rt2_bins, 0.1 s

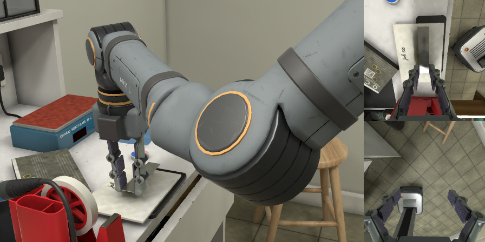R 641 -216 129, 0 0 -100, 0 -100 0, 106. L 488 437 48, 7 -6 -100, -69 -72 0, 23. Camera -163 602 424, 86 -34 -38, -38 -93 -2

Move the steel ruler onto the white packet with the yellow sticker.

0 128 128 128 128 128 128 0 128 128 127 128 128 128 214
